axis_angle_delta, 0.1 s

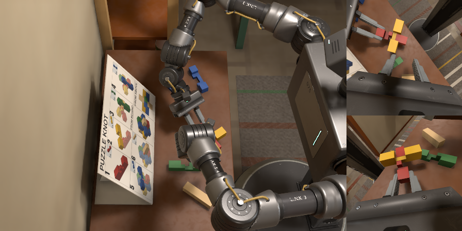R 433 -132 879, -38 72 -58, 88 47 1, 27. L 443 0 958, -33 -27 -91, -53 84 -6, 46. Base. Camera 657 687 2440, -8 -49 -87, -99 14 1

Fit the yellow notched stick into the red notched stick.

right position: 0.0 -2.8 -0.3; rotation: -0.08 -0.14 -0.99 9.6; gripper: 0.0
left position: 0.0 0.4 -0.1; rotation: 0.25 -0.82 -0.52 8.6
